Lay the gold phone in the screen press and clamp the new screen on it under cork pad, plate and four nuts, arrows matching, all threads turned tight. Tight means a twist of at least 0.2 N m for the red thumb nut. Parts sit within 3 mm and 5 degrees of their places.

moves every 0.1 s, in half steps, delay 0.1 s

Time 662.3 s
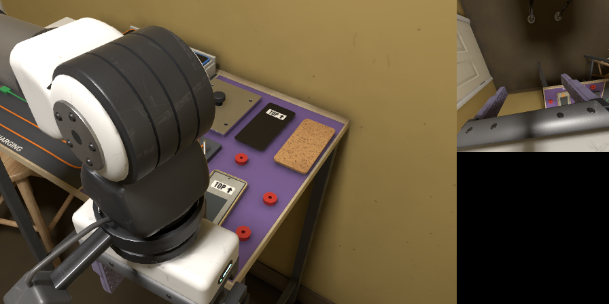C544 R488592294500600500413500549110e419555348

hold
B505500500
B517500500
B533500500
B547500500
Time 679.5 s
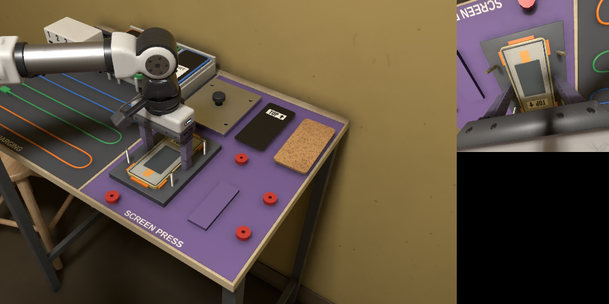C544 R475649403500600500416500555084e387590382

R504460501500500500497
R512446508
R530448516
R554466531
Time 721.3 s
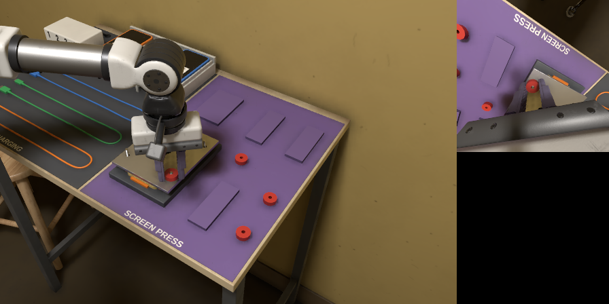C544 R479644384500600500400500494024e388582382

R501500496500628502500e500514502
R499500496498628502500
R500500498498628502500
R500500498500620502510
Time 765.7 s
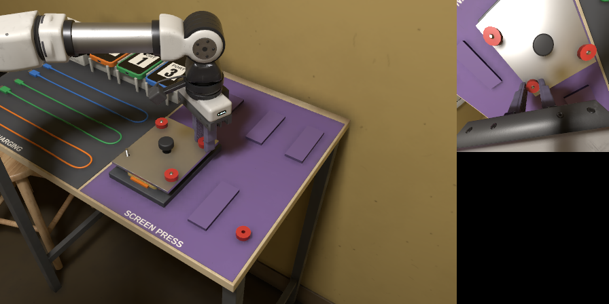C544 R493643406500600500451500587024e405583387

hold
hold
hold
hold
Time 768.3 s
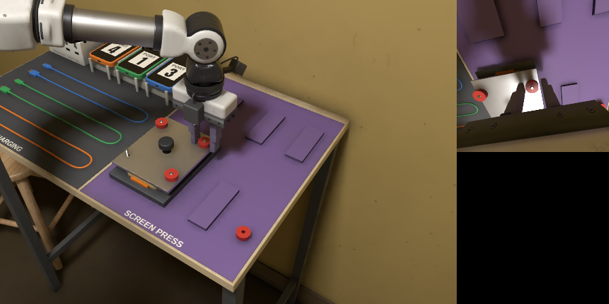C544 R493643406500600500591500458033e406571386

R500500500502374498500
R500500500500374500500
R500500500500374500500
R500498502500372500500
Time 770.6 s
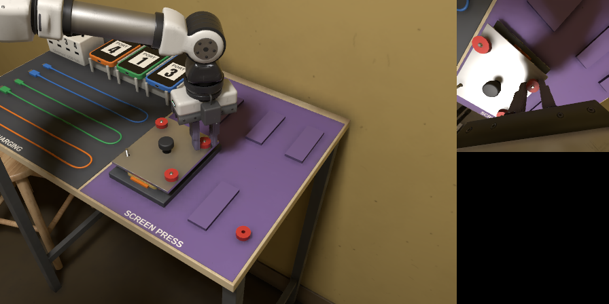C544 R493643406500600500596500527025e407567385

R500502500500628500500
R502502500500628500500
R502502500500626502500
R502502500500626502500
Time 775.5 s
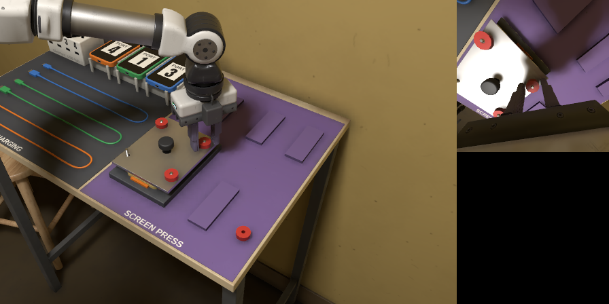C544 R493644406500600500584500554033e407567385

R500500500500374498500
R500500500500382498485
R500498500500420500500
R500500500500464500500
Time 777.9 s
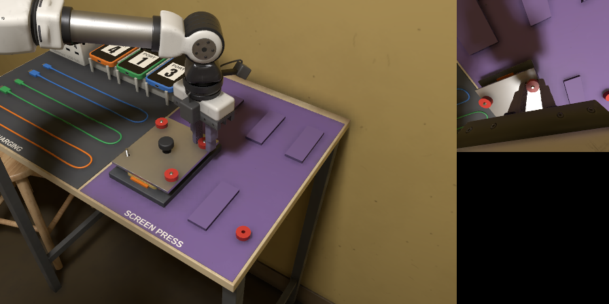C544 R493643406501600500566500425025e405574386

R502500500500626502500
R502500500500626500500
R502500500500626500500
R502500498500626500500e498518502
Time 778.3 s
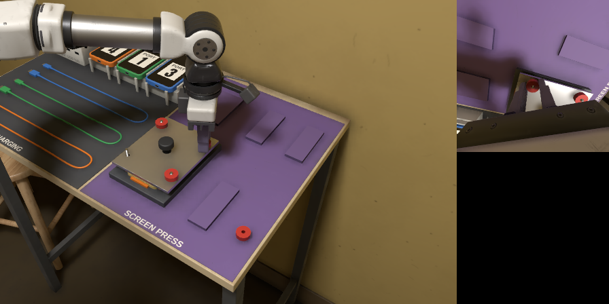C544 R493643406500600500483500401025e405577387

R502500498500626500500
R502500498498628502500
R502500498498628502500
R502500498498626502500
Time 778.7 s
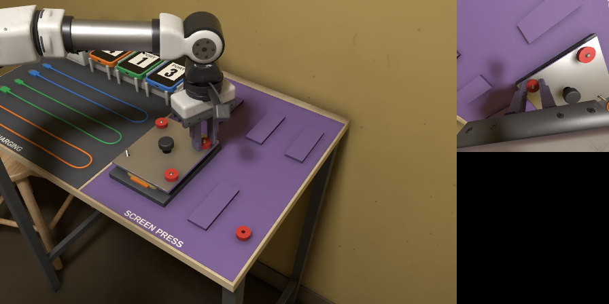C544 R493643406500600500413500451025e405580387

R502500498498626500500
R502500498498626502500
R502500498500626502500
R502500498500626502500e502512502
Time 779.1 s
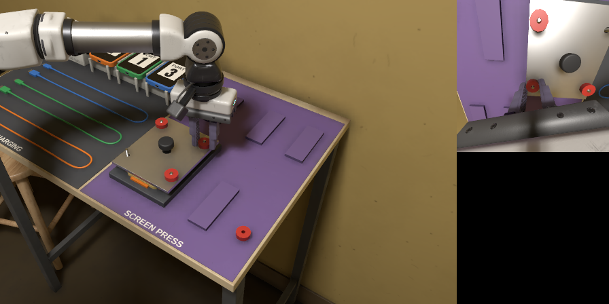C544 R493643406500600500407500537025e405582387

R502500498498620502510
R502500498498580502508
R502500498500534500500
R502500498500508500500
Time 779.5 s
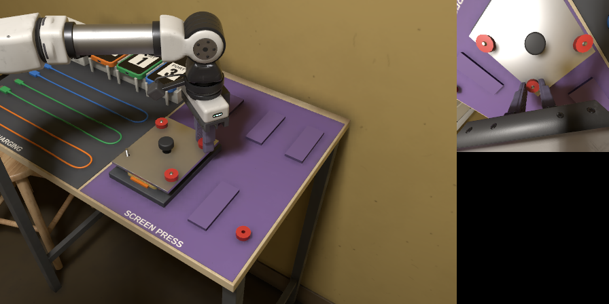C544 R493644406500600500460500592025e405584388

hold
hold
hold
hold
hold
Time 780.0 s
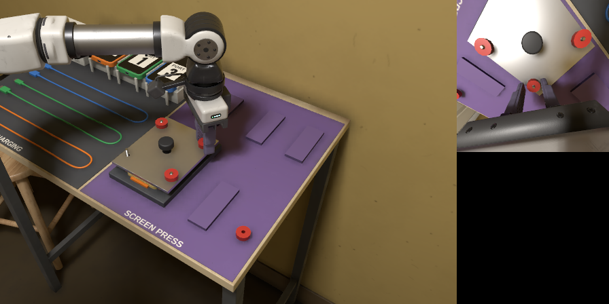C544 R493643406500600500463500593033e405584388

R501478496500474500504
R504460489500444500500
R512456469502416500500
R520470449502398500500
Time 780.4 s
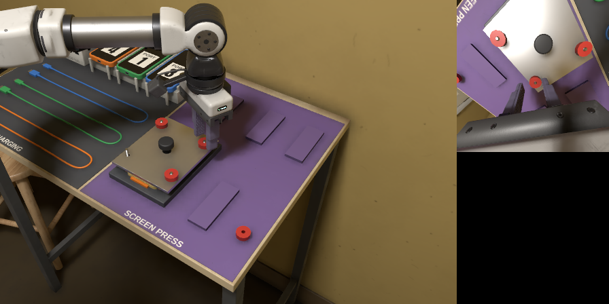C544 R494638404500600500441500581037e405581387

R525486435500388498500
R526496433500384498500
R527500435500382498500
R525500435500382498500
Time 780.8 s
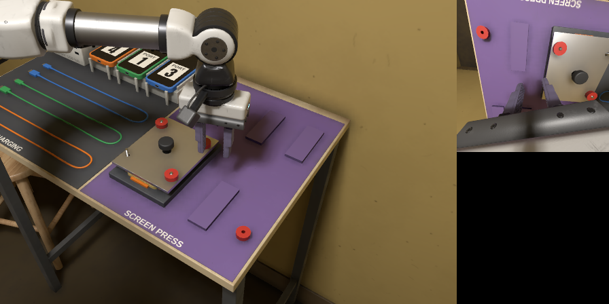C544 R498636393500600500403500525037e408576387

R523500438500384498500
R525498435498384498500
R525498437498382498500
R525500435500382498500
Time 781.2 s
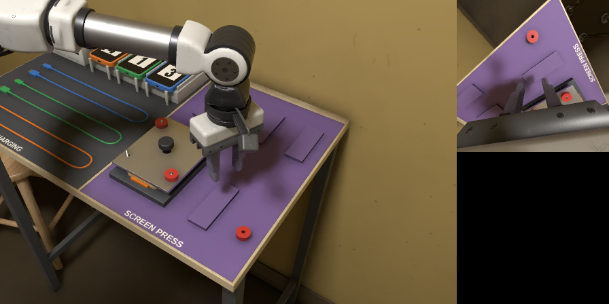C544 R504635378500600500422500437037e413571387

R525502435500384500500
R526504433500384500500
R525516437500384498500
R521530444500390498500
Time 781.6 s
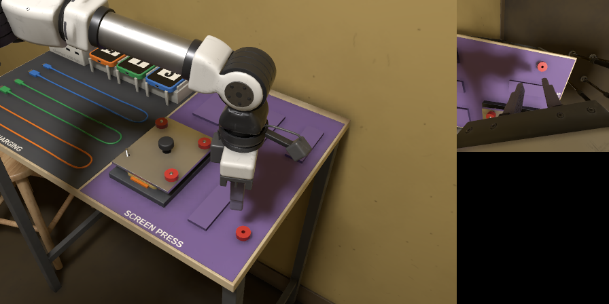C544 R509636364500600500493500400037e421564386

R513538466500416498500
R505538487500444498500
R500526498500470500500
R500512498498486500500
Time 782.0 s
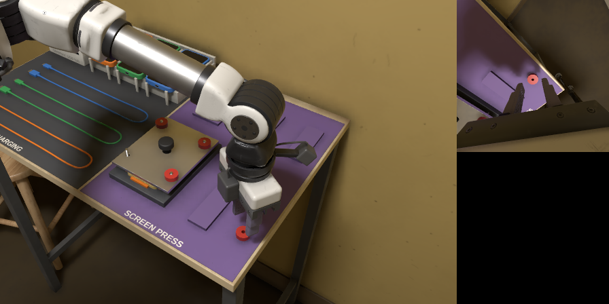C544 R511644358500600500546500411037e428562385

R500504500
hold
hold
hold
hold
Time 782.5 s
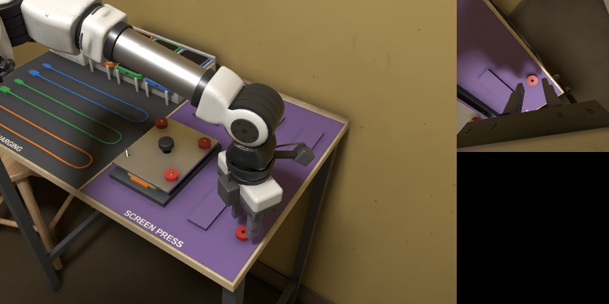C544 R511645358500600500548500413037e428563385

R498518500
R498536500
R498538500
R500526500502500500481
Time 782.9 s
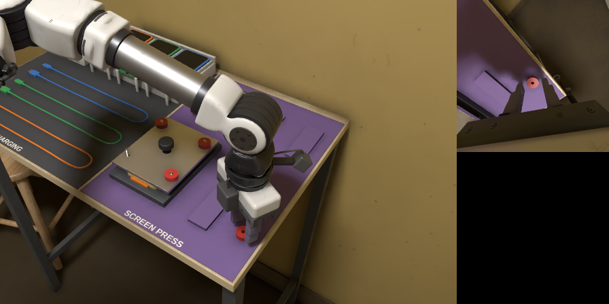C544 R511649358500600500548500413037e428564386

R500514500
R500508500500500500500
hold
hold
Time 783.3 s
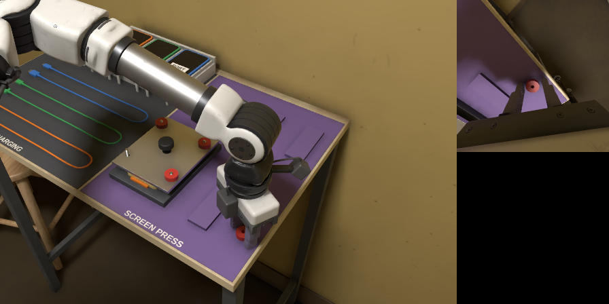C544 R511652358500600500548500413034e429566386

hold
hold
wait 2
R500480500500494500490
R498458502500484500500
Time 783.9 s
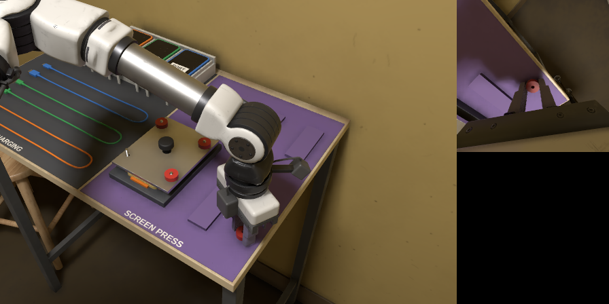C544 R511652359500600500548500413025e429566386

R491434506500458500500e475486497
R483424514500430500500e459490499
R463440528500414500500e441510503
R444466545500410500500e426504498
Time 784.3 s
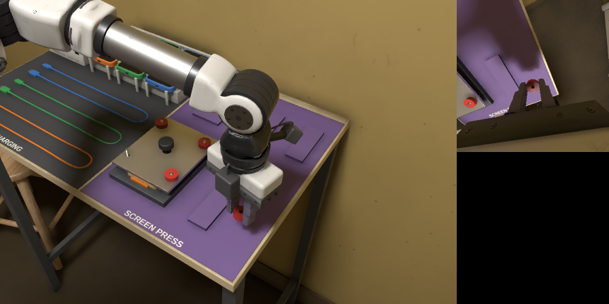C544 R508638361500600500576500435025e424563385

R432488556500404500500
R427498559500396500500e413500488
R425504559500392500500e413516488
R423504560500392500500e416506481
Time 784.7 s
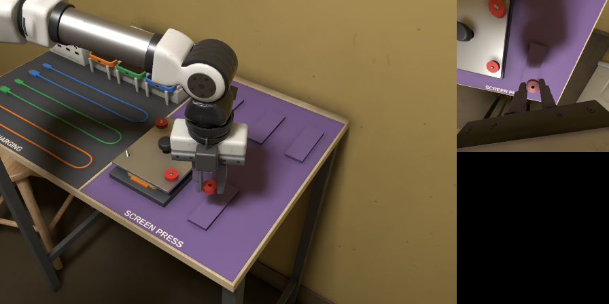C544 R494636372500600500600500500025e408563384

R423502560500394500500
R423502560500394500500
R423502562500392500500
R421502562500394500500
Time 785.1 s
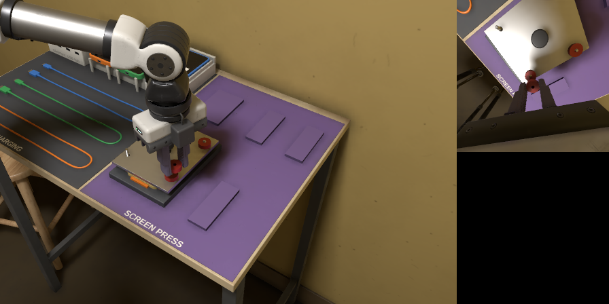C544 R479636384500600500572500569025e392562379

R419502563500400500500
R425502559500412500500
R442502545500444500500
R463502528500474502500
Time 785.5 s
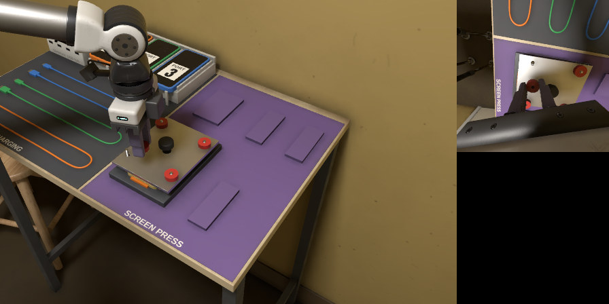C544 R463637396500600500513500599025e380558371

R483500514
R493500506
R497500503500500500500
hold
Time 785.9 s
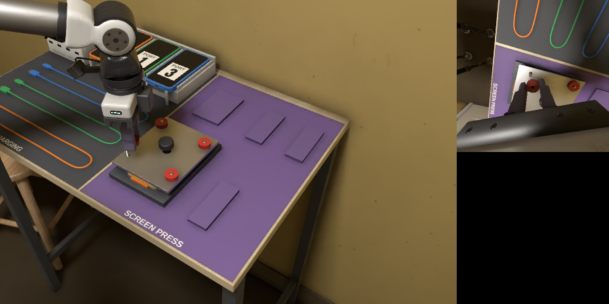C544 R460637399500600500508500600025e377557369

R500500500
hold
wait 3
R498502498
R494504499
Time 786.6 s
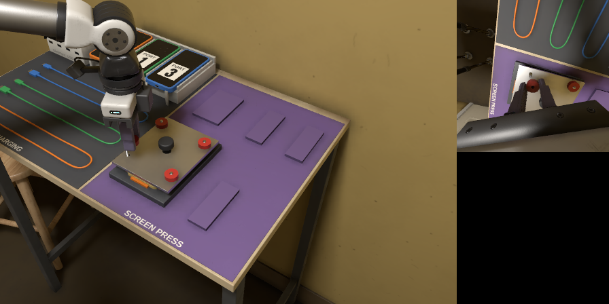C544 R460637399500600500507500600025e377557369

R491506498
R489506498
R489506498
R490506500
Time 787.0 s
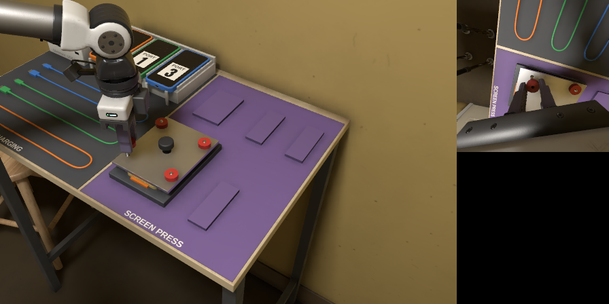C544 R458638399500600500507500600025e376558369

R494506499
R498508498
R500510500
R500512500
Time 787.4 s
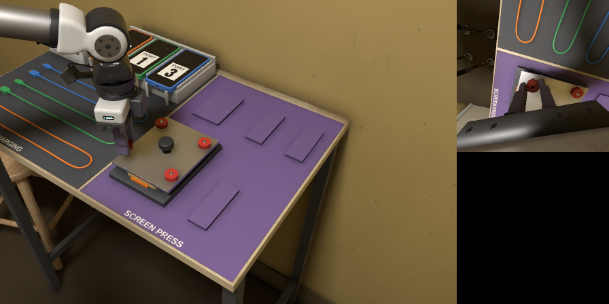C544 R457640399500600500507500600025e375558368

R500514500
R500514500
R500512500
R500510500e497512503
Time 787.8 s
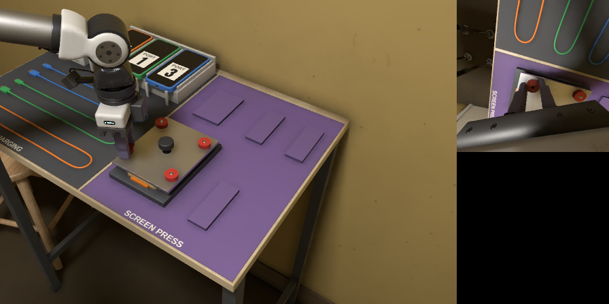C544 R456642399500600500507500600025e375559369

R500508500
hold
hold
R502504500500548500500
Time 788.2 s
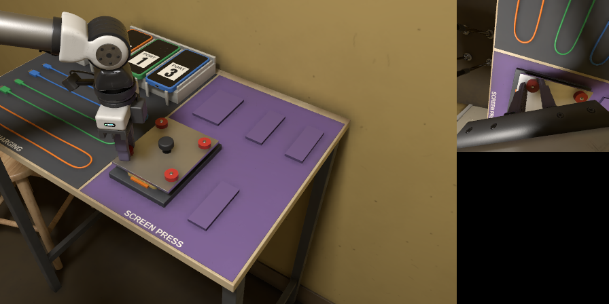C544 R456643399500600500507500600025e375561369

R502506500500598500500
R502506500500624500500
R502506500500626500500
R502506500500626500500e491534504
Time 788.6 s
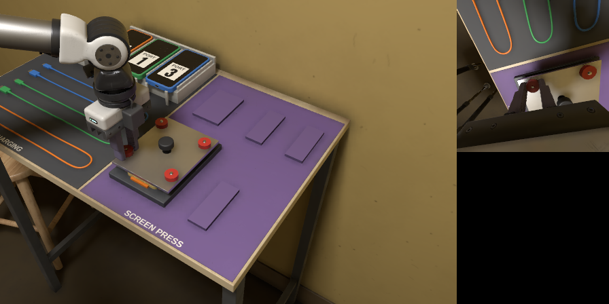C544 R456643399500600500566500575025e374564370

R502506500500626500500
R502504500498628500500
R502504500498628500500
R502504500500626500500
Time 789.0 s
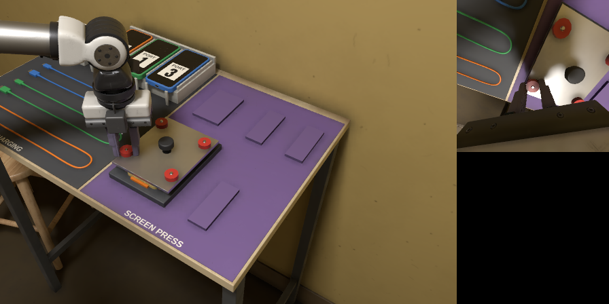C544 R456643399500600500600500496025e372569370

R502504500500626500500
R502504500500626502500
R502504500500626502500e499528506
R504504499500626502500
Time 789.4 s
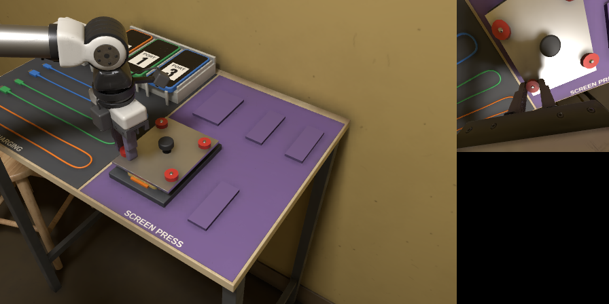C544 R456643399500600500569500427025e371573371

R504504499498628500500
R504504499498628500500
R504504499500626500500
R504504499498626500500
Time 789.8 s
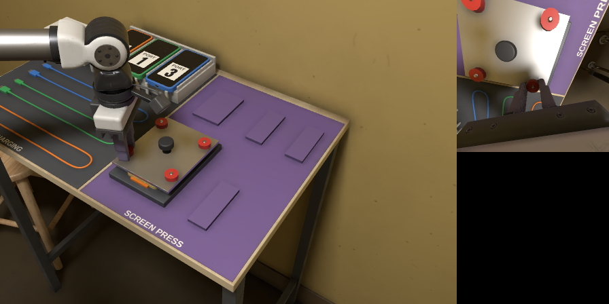C544 R456643399500600500476500403025e371578371

R504504499498628500500
R503504497498628500500
R503504497498626500500e498522502
R503504497498626500500
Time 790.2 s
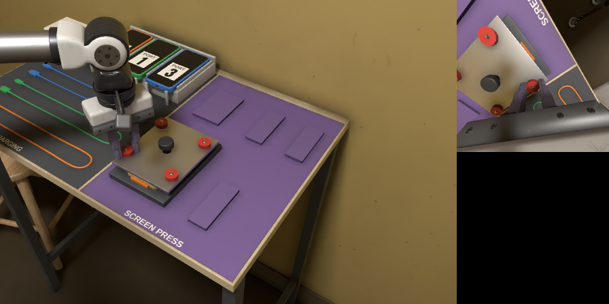C544 R456643399500600500410500457025e370580372

R503504497498626500500
R503504497498628500500
R503504497498628500500
R502504498498626502500
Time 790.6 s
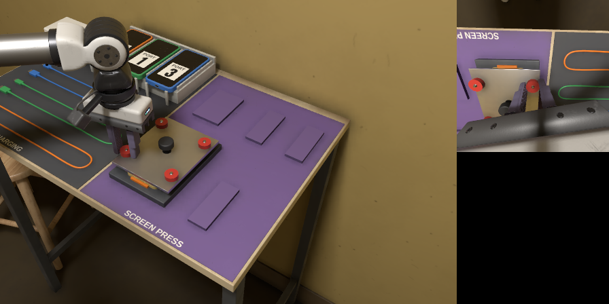C544 R456643399500600500410500543025e370583372

R502504498500618502510
R502504498500580500508
R502504498500536500500
hold
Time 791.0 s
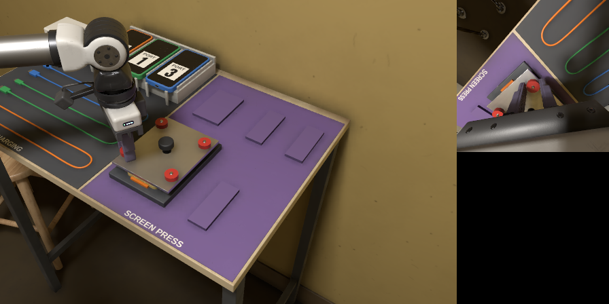C544 R456643399500600500457500590034e370584372

R500500500500502500500
hold
hold
hold
hold
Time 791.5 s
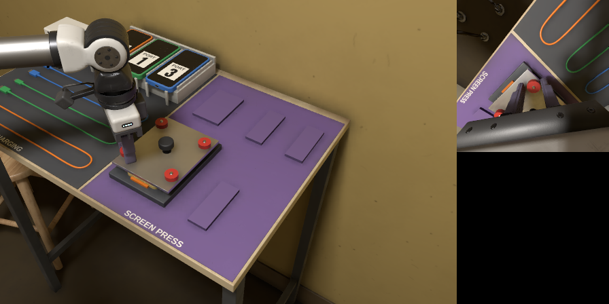C544 R456644399500600500458500591033e370585372

R500500500500450500500e502504502
R500500500500400500500
R500500500500376500500
R500500500500374500500
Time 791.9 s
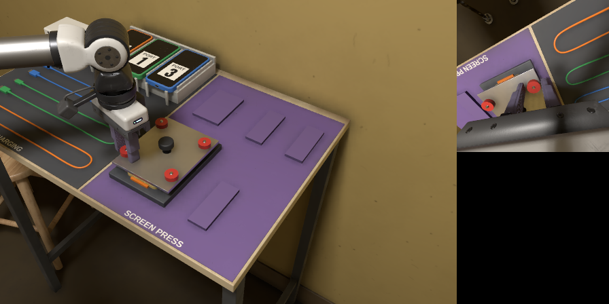C544 R456644399500600500423500564033e370585372

R500500500500372500500
R500500502500372500500
R500500500500374500500
R500500500502374498500
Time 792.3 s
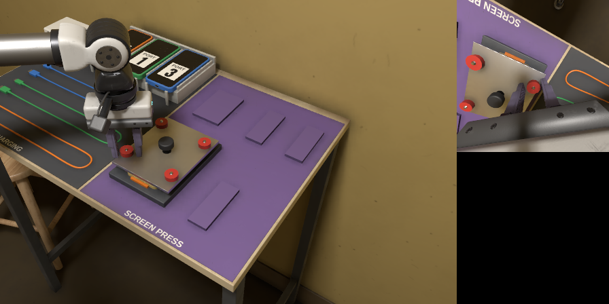C544 R456644399500600500402499480033e371582372

R500500500502374498500
R500500500500372500500
R500500500500372500500
R500500500500374500500
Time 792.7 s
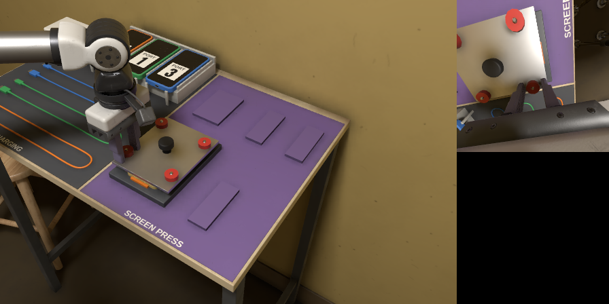C544 R456644399500600500455500411033e371579372

R500500500502374498500
R500500500502374498500
R500500500500372500500
R500500500500372500500
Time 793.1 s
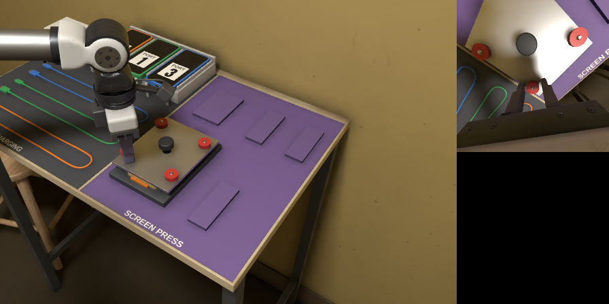C544 R457644399500600500541500409033e371576371

R500500500500374500500
R500498500502374498500e503486497
R500498500502374498500
R500500500500372498500
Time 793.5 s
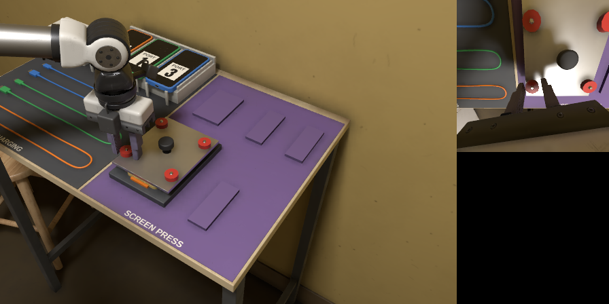C544 R457644399500600500597500476033e372572371

R500500500500372500500
R500500500500374500500
R500500500500374500500
R500500500500374500500
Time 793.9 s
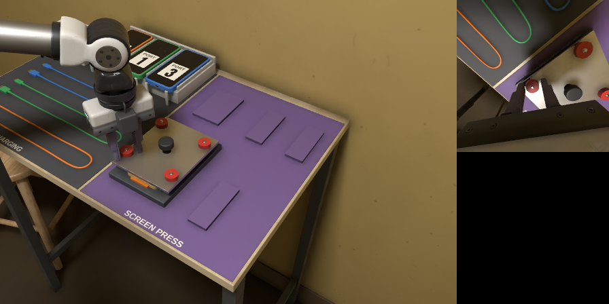C544 R457644399500600500579500561033e373567370

R500500500500372500500
R500500500502380498485
R500500500502422500500
R500500500500466500500
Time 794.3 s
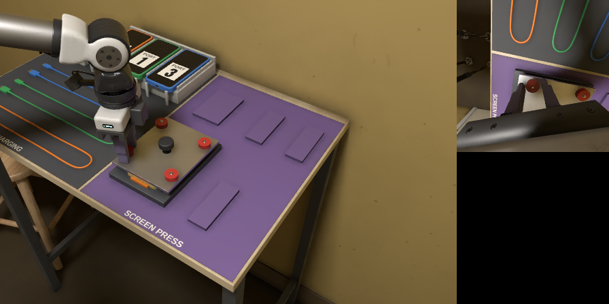C544 R456644399500600500506500600033e375561369

Re498506502
hold
hold
hold
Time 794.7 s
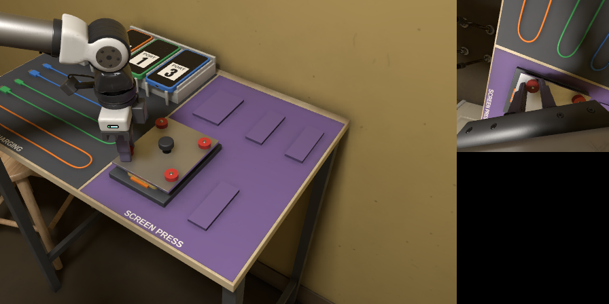C544 R456644399500600500499500600025e375561369

R500500500500500500490
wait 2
R500500500500550500500
R500500500498600500500
R500500500498624500500
R500500500498626500500
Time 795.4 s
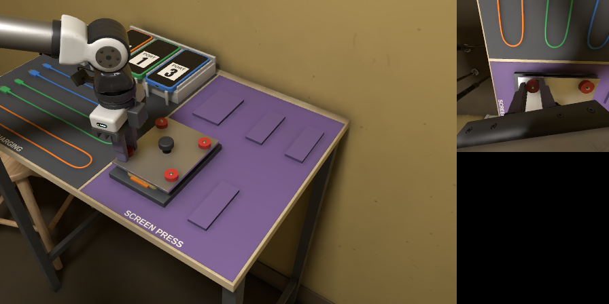C544 R456644399500600500542500591025e374563369

R502500500500628500500e493532506
R502500500500628502500
R502500500500626502500
R502500500500626502500
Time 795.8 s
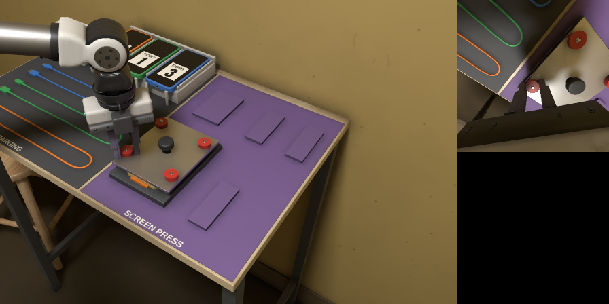C544 R456644399500600500597500524025e372569370

R502500500498628500500e497528505
R502500500498628502500
R502500500500628502500
R502500500500626500500
